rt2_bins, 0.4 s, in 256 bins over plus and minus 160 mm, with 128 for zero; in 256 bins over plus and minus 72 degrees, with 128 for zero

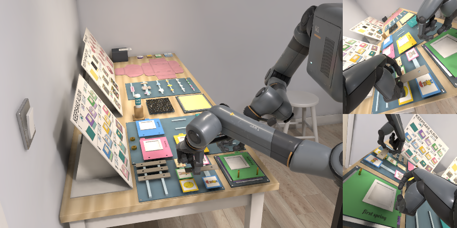R 394 16 37, 8 1 -100, 99 8 8, 4, tips 17 31 107, 25 61 109, 6 43 74, -13 40 66. L 525 153 51, 0 1 -100, -42 91 0, 7, tips 17 -29 109, 25 -60 109, 6 -45 64, -13 -42 57. Base. Camera 515 1028 649, 7 -90 -42, -100 -6 -3

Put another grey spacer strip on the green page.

0 187 77 129 128 129 128 244 128 128 128 128 128 128 128 128 128 128 128 128 58 114 128 128 128 129 255 128 128 128 128 128 128 128 128 128 128 128 128 128 128 128
